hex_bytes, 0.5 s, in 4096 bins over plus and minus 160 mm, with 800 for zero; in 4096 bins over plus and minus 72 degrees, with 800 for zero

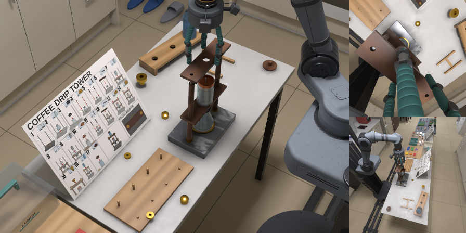R 89 1025 1169, 0 100 1, -83 0 55, 81. Base. Camera 1369, 0 74 67, 100 0 0

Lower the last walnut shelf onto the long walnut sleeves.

8007FA8AD800800800683800800800
